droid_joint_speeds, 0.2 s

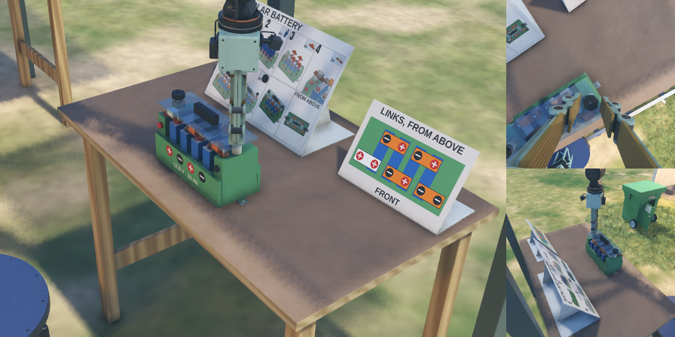R joints 52 45 101 0 34 167, 519 -619 984, 0 1 -100, -63 -77 -1, 44. Torso joints 231. Base. Camera -320 -1713 1787, 53 65 -55, 79 -61 3

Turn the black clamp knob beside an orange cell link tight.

[0.00, 0.00, 0.00, -0.02, 0.01, -1.34, 0.75, 0.000, 0.000, 0.000, 0.00]
